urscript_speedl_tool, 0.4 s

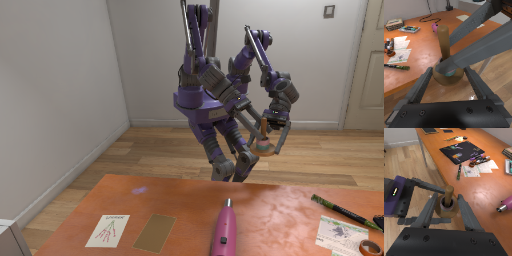R 197 329 677, 59 62 -51, -65 0 -76, 49. L 198 380 680, -51 51 -70, -81 0 59, 79. Camera 464, -3 40 91, 100 7 0

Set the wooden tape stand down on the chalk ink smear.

speedl(in_tool([0.018, 0.001, -0.006, 0.00, 0.00, 0.00]), a=5) # right
rq_move(98) # right
speedl(in_tool([0.000, 0.000, 0.000, 0.00, 0.00, 0.00]), a=5) # left
rq_move(35) # left
